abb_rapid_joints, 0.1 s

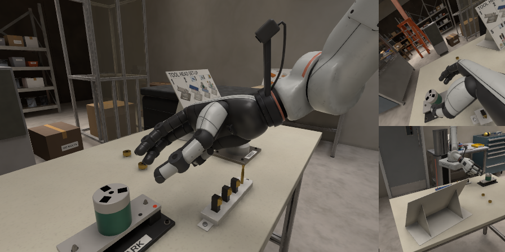R joints 43 17 131 91 54 -82, 586 -174 140, 52 68 -51, 74 -66 -13, 80, tips 21 16 177, 34 117 178, 9 117 178, -14 57 94, -30 56 84. Torso joints 538. Base. Camera 417 89 296, 36 -88 -30, -93 -38 0
MoveAbsJ [43.3,17.2,131.3,91.2,54.0,-82.4], vmax, fine, tool0;
g_MoveTo 79.9;
Set_thumb [21.2,15.9,177.0];
Set_index [33.6,117.0,178.1];
Set_middle [8.8,117.2,177.9];
Set_ring [-14.0,57.2,93.6];
Set_little [-30.1,55.7,84.5];
Set_torso [538.0];
Set_base [0.0,0.0,0.0];

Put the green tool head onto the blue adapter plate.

MoveAbsJ [36.5,10.5,137.0,110.0,41.0,-93.1], vmax, fine, tool0;
g_MoveTo 79.6;
Set_thumb [21.3,15.8,177.0];
Set_index [33.6,117.1,178.1];
Set_ring [-14.1,57.9,93.6];
Set_little [-30.4,55.8,84.5];
Set_base [-0.1,-0.1,0.0];
